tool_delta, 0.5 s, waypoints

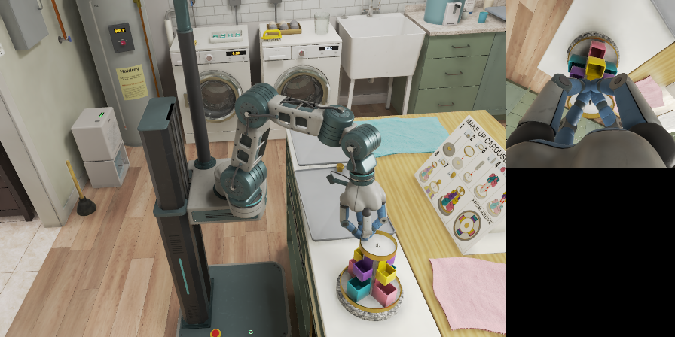R 248 753 730, 9 98 -16, 99 -10 -3, 2, tips 0 -10 156, 11 0 156, 0 11 156, -10 0 157. Base. Camera 961, -3 59 81, 100 5 0

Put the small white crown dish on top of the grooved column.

R500500503500500500498t500501500i500500499m500499500r500500499
